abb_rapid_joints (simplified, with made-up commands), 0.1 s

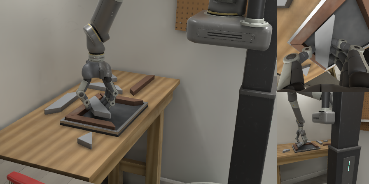R joints -63 68 -43 112 70 46 88, 483 203 70, 0 0 -100, -71 -71 0, 45, tips 0 -36 175, 30 33 178, 0 33 178, -30 33 178. Torso joints 884. Camera -153 1428 639, 33 -87 -35, -93 -36 3
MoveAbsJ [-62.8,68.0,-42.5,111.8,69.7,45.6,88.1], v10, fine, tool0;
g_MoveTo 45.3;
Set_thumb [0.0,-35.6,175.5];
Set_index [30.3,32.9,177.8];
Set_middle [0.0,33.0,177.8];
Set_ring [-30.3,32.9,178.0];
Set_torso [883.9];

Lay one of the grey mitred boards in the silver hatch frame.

MoveAbsJ [-62.5,68.1,-42.1,111.7,70.2,45.2,87.8], v40, fine, tool0;
g_MoveTo 30.3;
Set_thumb [0.0,-18.4,171.0];
Set_index [30.3,24.0,176.0];
Set_middle [0.0,24.2,175.8];
Set_ring [-30.3,23.9,176.1];
